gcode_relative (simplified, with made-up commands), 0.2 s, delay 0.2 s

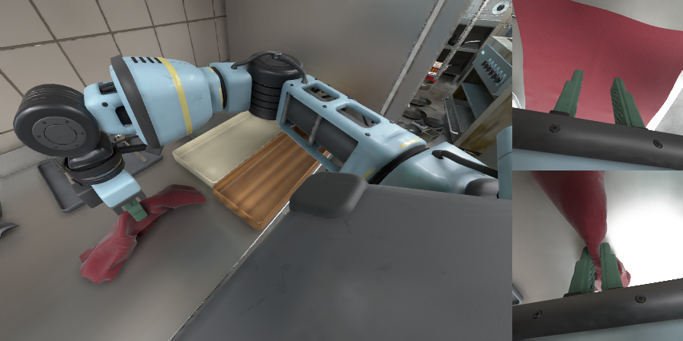R 493 -55 73, 0 1 -100, -100 -2 0, 9. L 492 325 124, 0 0 -100, -100 0 0, 35. Base. Head -49 46. Camera 177 -61 404, 46 -52 -72, -75 -66 0

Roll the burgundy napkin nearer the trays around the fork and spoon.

T1 G91 G1 X-0.1 Y2.7 Z-11.0 A0.0 B0.0 C0.0 S7.1
